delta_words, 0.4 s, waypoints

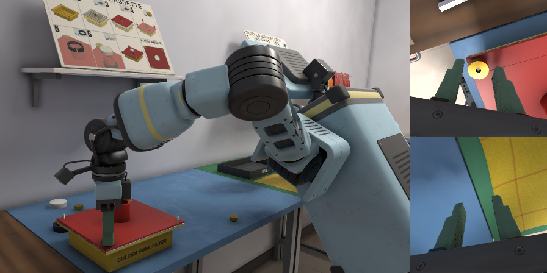R 294 320 1350, 1 100 0, 73 -1 68, 35. L -190 313 662, -1 100 -1, -29 0 96, 38. Base. Camera 410, 1 15 99, 100 -4 0

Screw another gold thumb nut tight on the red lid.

R right 0 L left 11 up 34 away 16 cw 4 open 3 B500500500
